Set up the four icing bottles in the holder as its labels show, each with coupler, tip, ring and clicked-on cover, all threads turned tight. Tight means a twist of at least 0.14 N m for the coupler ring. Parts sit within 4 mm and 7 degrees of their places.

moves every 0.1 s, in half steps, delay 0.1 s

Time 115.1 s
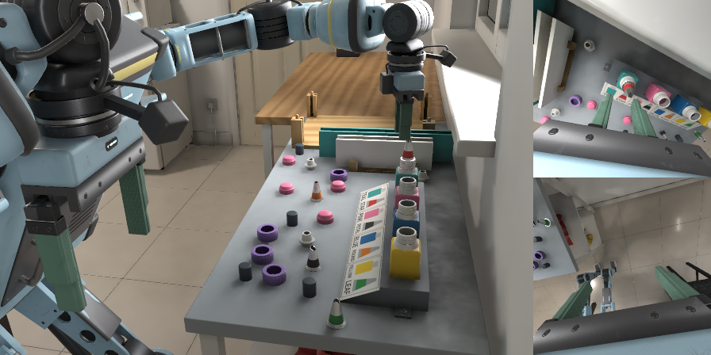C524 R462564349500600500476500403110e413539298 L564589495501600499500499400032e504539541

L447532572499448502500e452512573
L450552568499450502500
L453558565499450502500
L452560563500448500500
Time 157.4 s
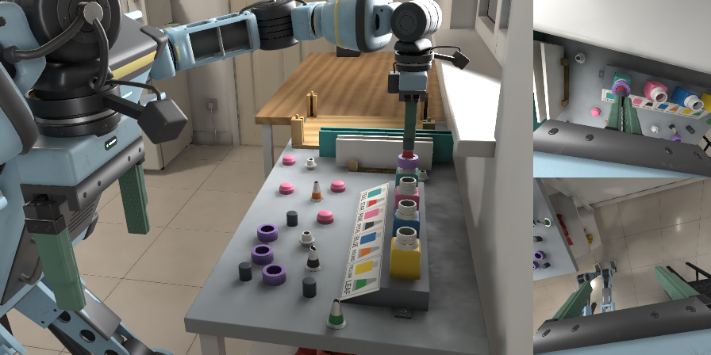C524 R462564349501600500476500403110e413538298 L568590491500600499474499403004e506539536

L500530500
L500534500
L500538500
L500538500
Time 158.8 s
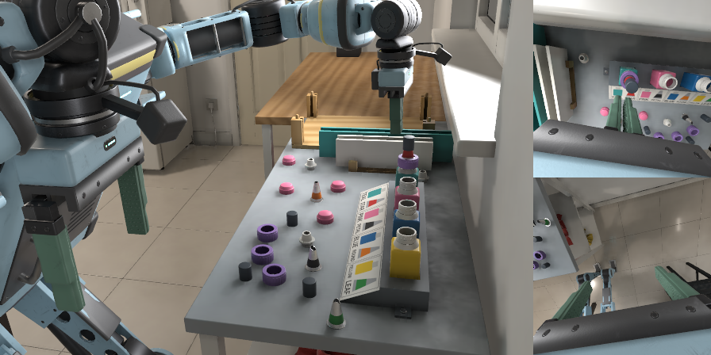C524 R462564349501600500476500403110e413538297 L562590498505600497458500409012e500539548

L546564549494532492500
L551564545494532492500
L553562545493532489500e506528495
L552562543493532489500e510526488
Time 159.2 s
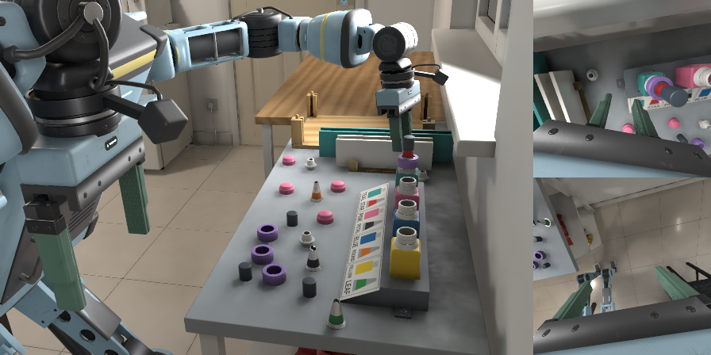C524 R462564349501600500476500403110e413538298 L570604509510599491437499422036e498547551

L550560540492532491500
L547554537494530494500
L535542529495522494500
L522526517497514495500
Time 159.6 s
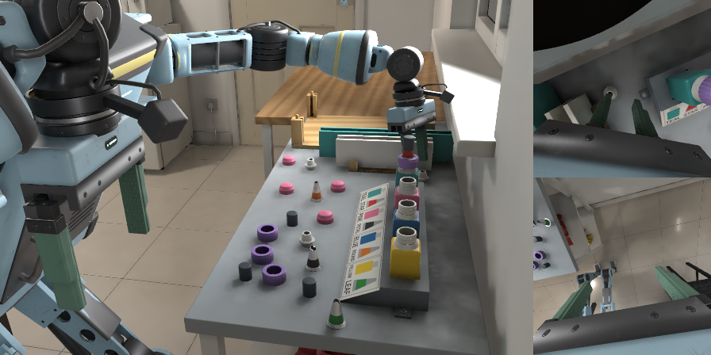C524 R462564349501600500476500403110e413538298 L581617518512598482421499439036e501553547

L510510507499506498500
hold
hold
L502512501
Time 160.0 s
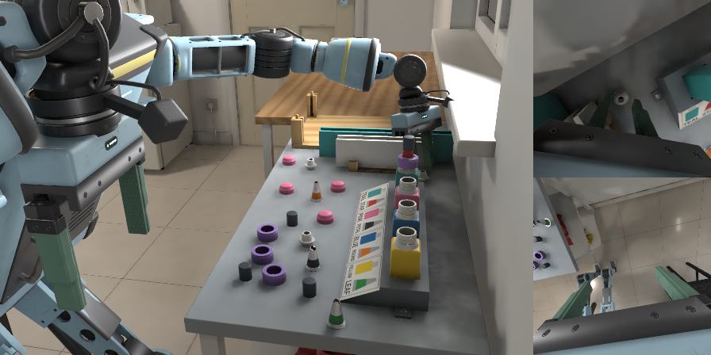C524 R462564349500600500476500403110e413538298 L584620521513597480417499444036e502556544

L502524501
L500524500
L500514500
L502506501
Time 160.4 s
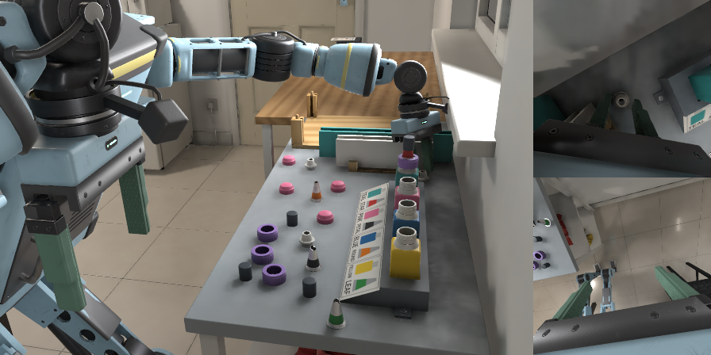C524 R462564349500600500476500403110e413538298 L584624521513597480417499444036e502558543

hold
hold
L500500500500500500477
hold
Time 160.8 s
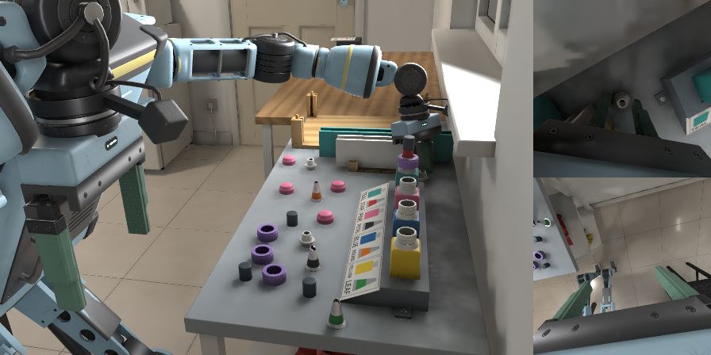C524 R462564349500600500476500403110e413538298 L584625521513597480417499444036e502558543

hold
hold
L498496499
L491480501500494500500
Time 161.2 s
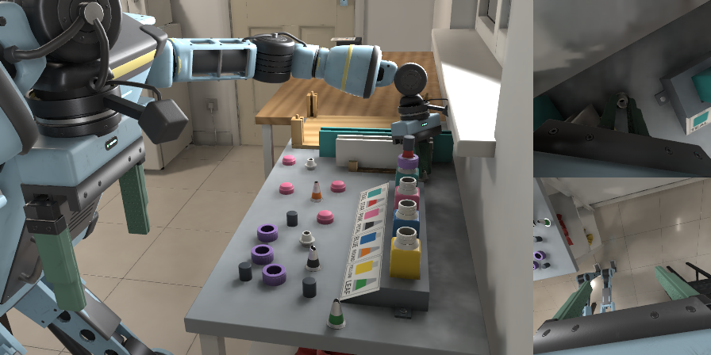C524 R462564349500600500476500403110e413538298 L584625521513597480417499444018e502558543

L480458502500488500493
L463436499500482500504
L446426492500478500500e458456562
L439426479499476502500
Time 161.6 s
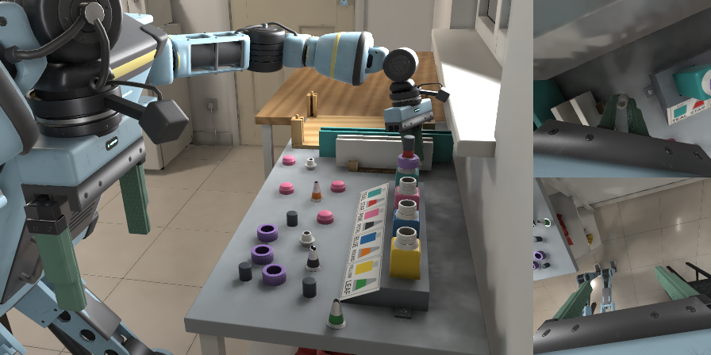C524 R462564349500600500476500403110e413538298 L578614521515597482423500436018e498554551

L438432462499476502500
L442442445499476502500
L446450431499476502500
L451460420499476502500
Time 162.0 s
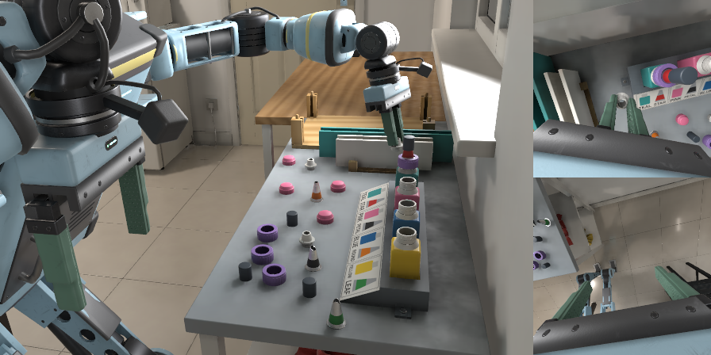C524 R462564349500600500476500403110e413538298 L565600511518597485437500423018e490546560

L457468414499476502500e513478485
L460474411499476502500
L465478408500476500500
L477486405500476500500
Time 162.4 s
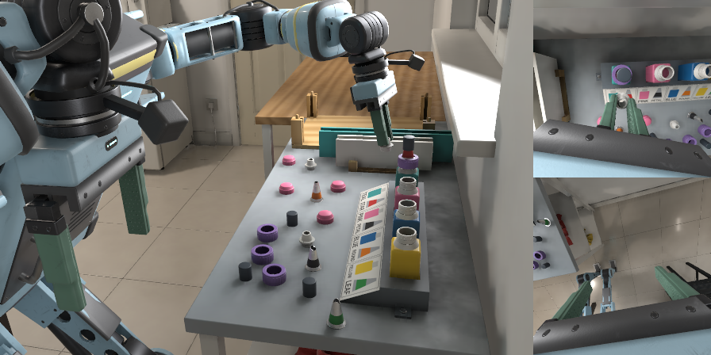C524 R462564349500600500476500403110e413538298 L556593492520597489452500412018e493542557

L488494402499476502500
L512510412499478502500e544490430
L535520427498480499500e541496429
L537522455498484499500
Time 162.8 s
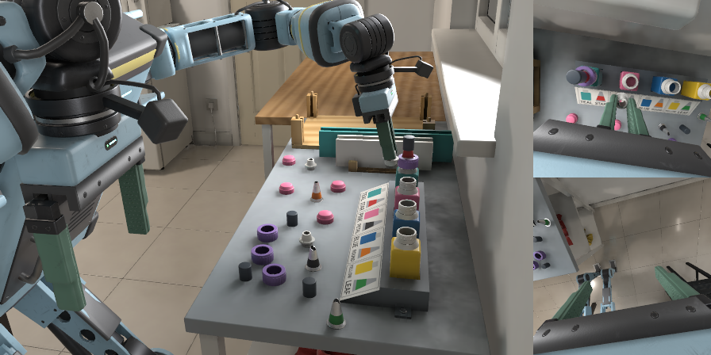C524 R462564349500600500476500403110e413538298 L556593472522597492467500405018e502540544

L529520480500490500500
L516508495
L504502499
hold
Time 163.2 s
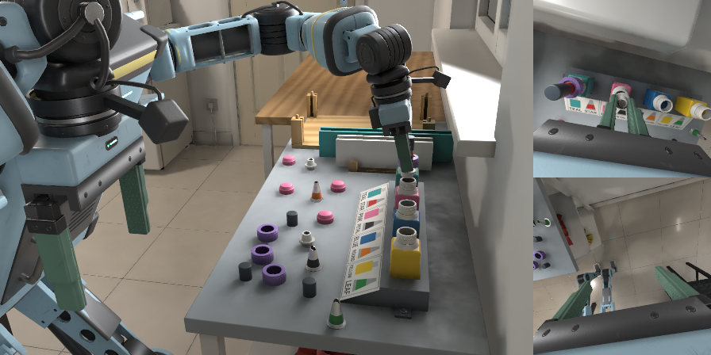C524 R462564349500600500476500403110e413538298 L561596468522597493474500404018e507541535

L500500500500498500500
hold
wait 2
L499504502
L499510502
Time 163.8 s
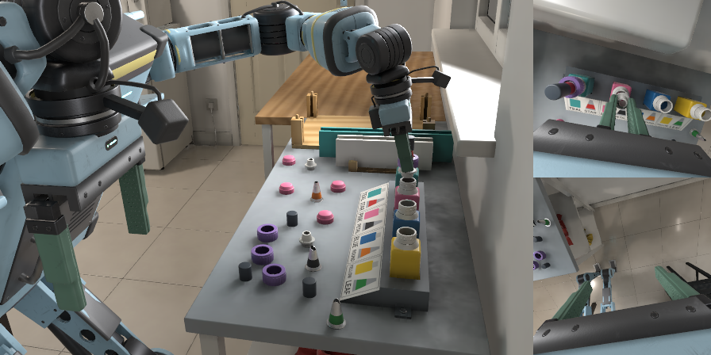C524 R462564349500600500476500403110e413538298 L561596468522597494474500403018e507541535

L499512502
L500510500
L500510500
L500510500
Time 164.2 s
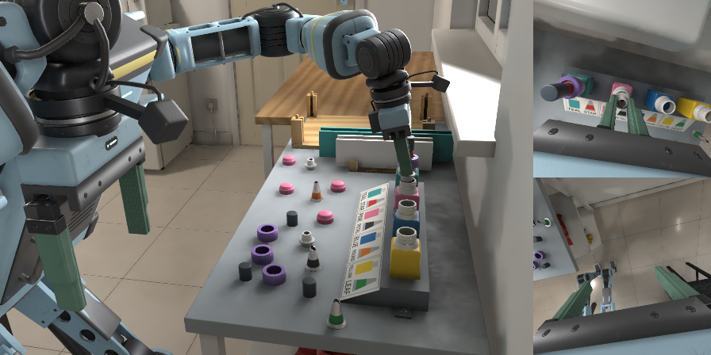C524 R462564349500600500476500403110e413538298 L561598468522597494474499403018e507542536

L500512500
L500510500
hold
L498502499
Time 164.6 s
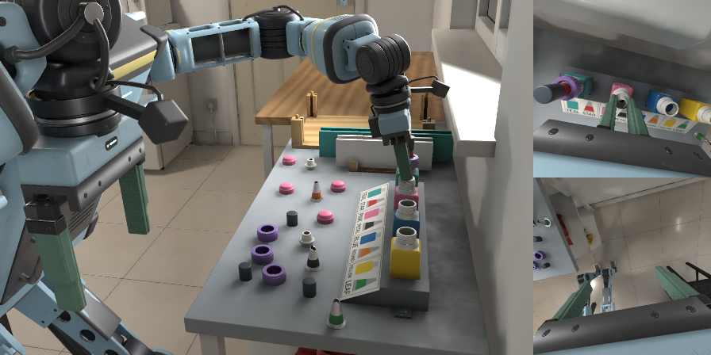C524 R462564349500600500476500403110e413538298 L561601468522597494474500403018e507544536

hold
hold
L500502500500500500512
hold
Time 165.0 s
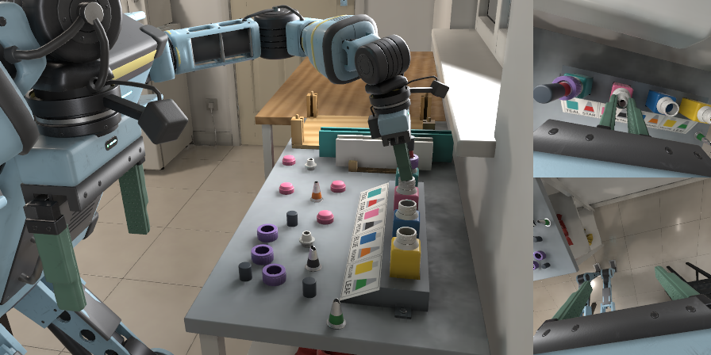C524 R462564349500600500476500403110e413538298 L561601468523597494474500403018e507544536

hold
hold
L498496499
L493480496501500502500
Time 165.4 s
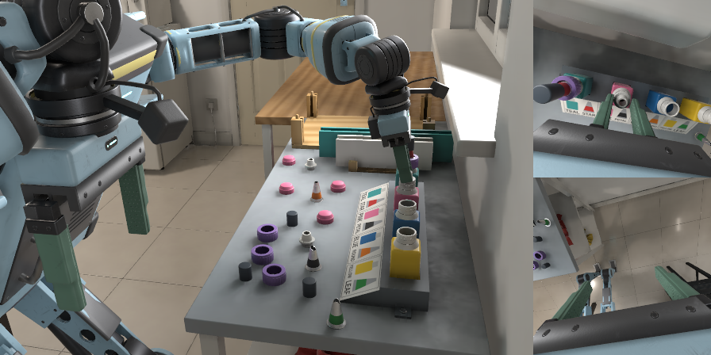C524 R462564349500600500476500403110e413538298 L561601468523597494474500403030e507544536

L482466490501500504500
L456476474501500509500
L429498457503500511506
L420518448503500511500e510496476
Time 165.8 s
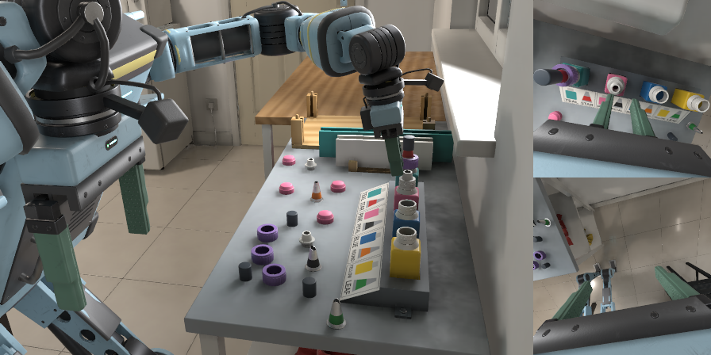C524 R462564349500600500476500403110e413538298 L554596464518598495475499403031e507542535

L421528451503500511500
L421532451503500511500
L420536453503500511500
L422538453503502511500
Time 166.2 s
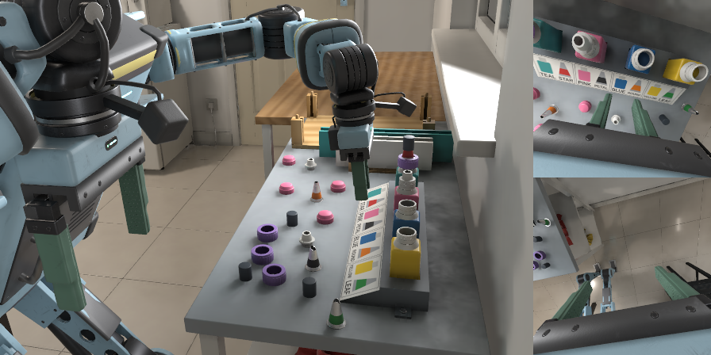C524 R462564349500600500476500403110e413538298 L537602453510599497475500403036e509542529

L424542454503502511500
L428542455503500509500e511516457
L437544460501500509500e509516463
L456536474500500506500
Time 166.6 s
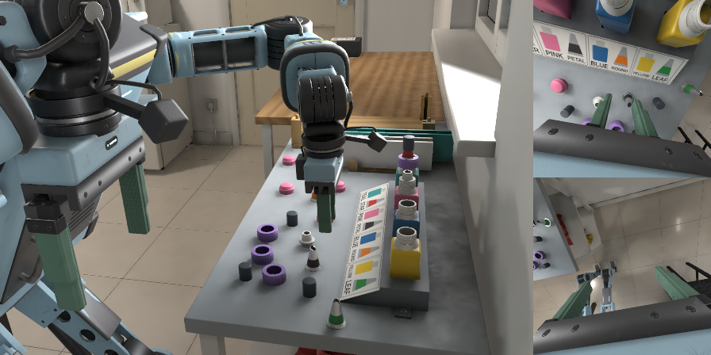C524 R462563349501600500476500403110e413538298 L521611443503600499474500403036e512546520

L477528487500500506500
L492512493
hold
L500500500
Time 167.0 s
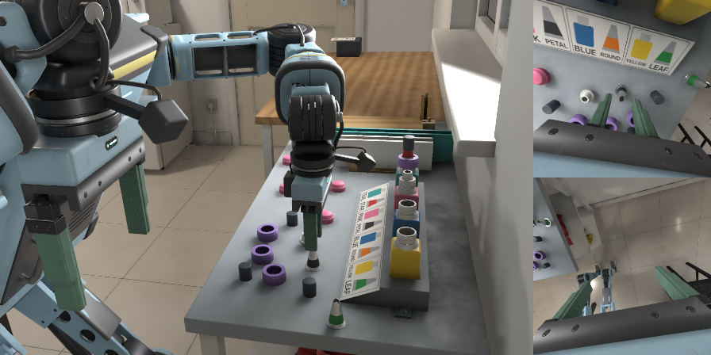C524 R462564349500600500476500403110e413538298 L516616440499600499474499403036e513550516

hold
L502504501
L499518502
L498534501
L498540501
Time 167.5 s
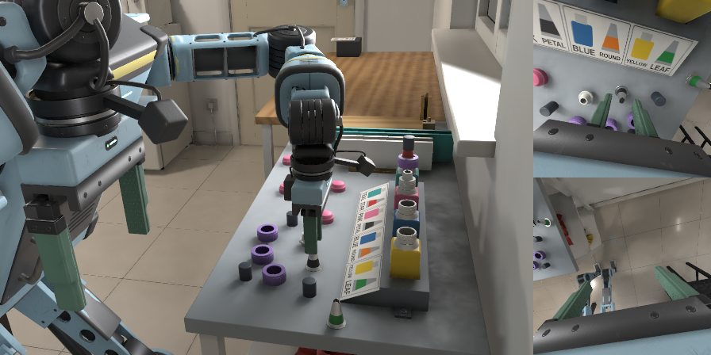C524 R462564349500600500476500403110e413538298 L516619440500600499474499403036e513551516

L500538500
L500528500
L500516500
hold
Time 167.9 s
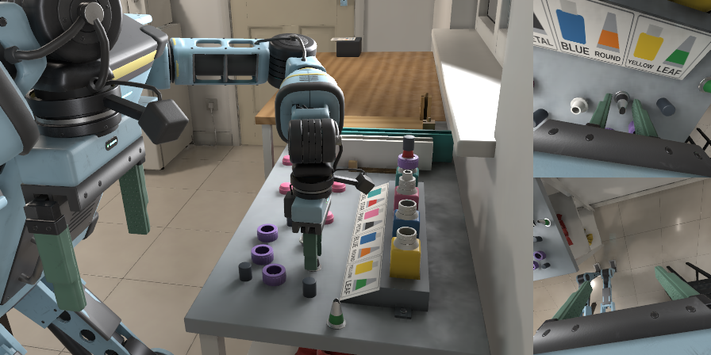C524 R462564349500600500476500403110e413538298 L516626440499600499474499403036e512555516

L500502500
L500500500500500500479
hold
hold
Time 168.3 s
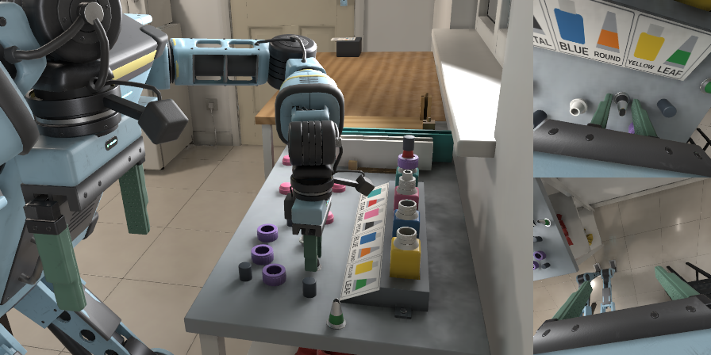C524 R462564349500600500476500403110e413538298 L516627440500600499474499403027e512556516

hold
L502496501
L507478504500500500493
L519456512500500500504
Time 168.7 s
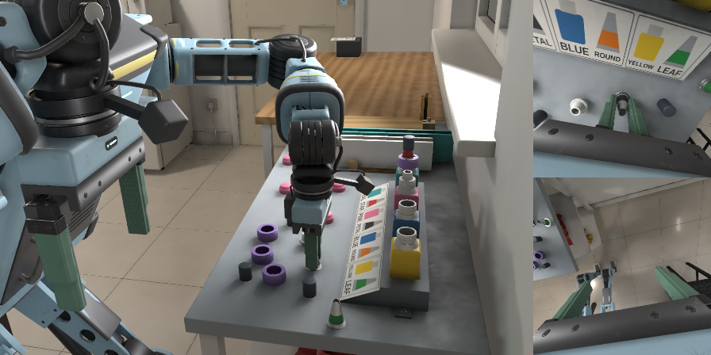C524 R462564349500600500476500403110e413538298 L516626441499600499474499403020e512555516

L540442525e497462522
L562436536
L573436543
L576440544
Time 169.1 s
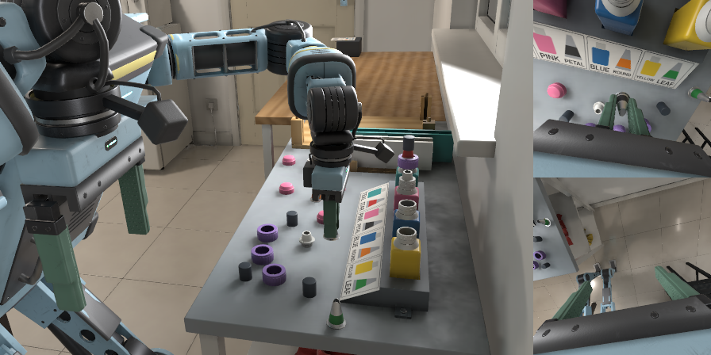C524 R462564349500600500476500403110e413538298 L526613447499600499474499403020e512549521

L576442546
L578444547
L578446545
L580448545e498474501
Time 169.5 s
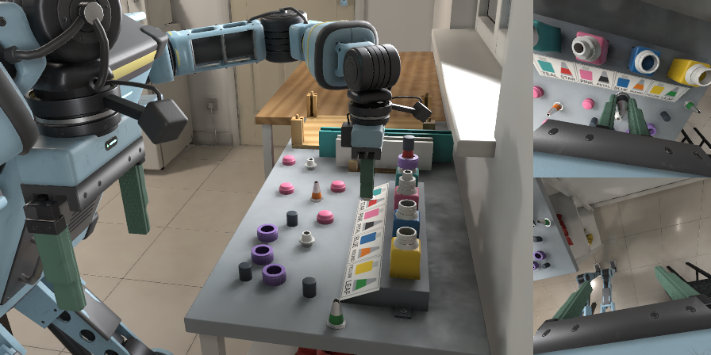C524 R462564349500600500476500403110e413538298 L543600457499600499474499403020e510544526

L580458547e499480498
L576472546e500486494
L553496531e503500490
L529514515e501510496
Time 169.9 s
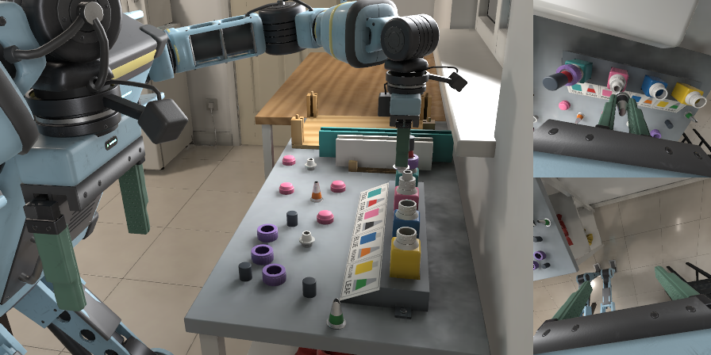C524 R462564349501600500476500403110e413538298 L559593467499600499474499403020e510540526

L511516505e500508500
hold
L500498500501500498500
hold
